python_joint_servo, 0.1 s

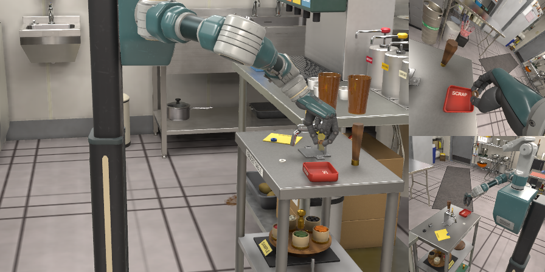R joints 89 58 -115 121 -147 69 -81, 509 -210 107, 4 -1 -100, 95 -32 4, 9, tips 15 34 123, 24 58 125, 5 59 125, -10 43 56, -22 42 51. Torso joints 783. Base. Camera 115 -1923 652, 4 95 -30, 100 -4 1
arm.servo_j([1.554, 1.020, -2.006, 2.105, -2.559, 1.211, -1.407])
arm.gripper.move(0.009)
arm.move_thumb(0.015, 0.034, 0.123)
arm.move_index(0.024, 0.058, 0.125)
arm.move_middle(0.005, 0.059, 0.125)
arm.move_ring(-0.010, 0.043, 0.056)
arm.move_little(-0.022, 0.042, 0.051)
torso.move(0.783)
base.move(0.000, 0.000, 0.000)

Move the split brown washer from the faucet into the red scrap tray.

arm.servo_j([1.482, 0.965, -2.053, 2.039, -2.645, 1.182, -1.316])
arm.gripper.move(0.000)
arm.move_thumb(0.016, 0.052, 0.117)
arm.move_index(0.022, 0.049, 0.121)
arm.move_middle(0.005, 0.047, 0.119)
arm.move_little(-0.021, 0.041, 0.051)
